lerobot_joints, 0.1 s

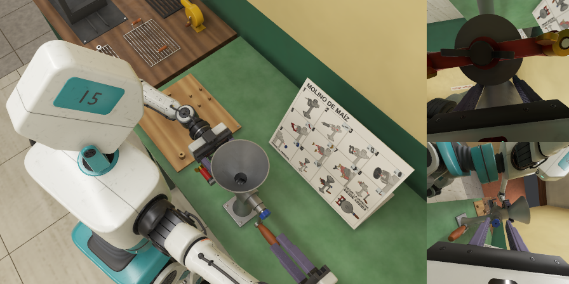R joints 10 106 -76 81 17 108 141, 218 -437 1014, 24 97 -1, 35 -8 93, 46. L joints 67 14 -86 103 -34 17 102, 297 -253 1075, -25 -97 -1, 97 -25 0, 84. Torso joints 362. Base. Camera -42 -536 2096, 33 36 -88, 62 -78 -9
{"right_j1.pos": 10.1, "right_j2.pos": 106.5, "right_j3.pos": -76.4, "right_j4.pos": 81.3, "right_j5.pos": 17.5, "right_j6.pos": 107.9, "right_j7.pos": 140.7, "right_grip.pos": 36, "left_j1.pos": 67.0, "left_j2.pos": 13.9, "left_j3.pos": -86.3, "left_j4.pos": 103.3, "left_j5.pos": -33.8, "left_j6.pos": 16.8, "left_j7.pos": 102.2, "left_grip.pos": 65, "t1.pos": 362.4, "forward.pos": 0.0, "left.pos": 0.0, "turn_left.pos": 0.0}

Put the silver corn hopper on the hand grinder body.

{"right_j1.pos": 10.1, "right_j2.pos": 106.5, "right_j3.pos": -76.4, "right_j4.pos": 81.3, "right_j5.pos": 17.5, "right_j6.pos": 107.9, "right_j7.pos": 140.7, "right_grip.pos": 36, "left_j1.pos": 67.1, "left_j2.pos": 13.9, "left_j3.pos": -86.3, "left_j4.pos": 103.3, "left_j5.pos": -33.7, "left_j6.pos": 16.7, "left_j7.pos": 102.2, "left_grip.pos": 70, "t1.pos": 362.4, "forward.pos": 0.0, "left.pos": 0.0, "turn_left.pos": 0.0}
